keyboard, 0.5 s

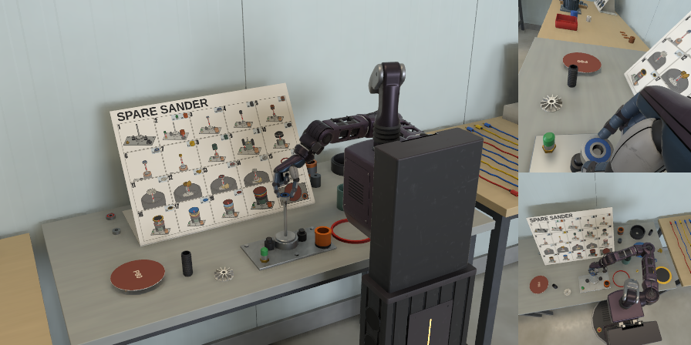R 46 778 1547, -5 89 -45, -100 -1 10, 15, tips 12 20 104, 12 56 105, 5 37 53, -9 36 47, -18 35 43. Base. Camera 952, -1 42 91, 100 4 0

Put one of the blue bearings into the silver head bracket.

> f40 w1 x14
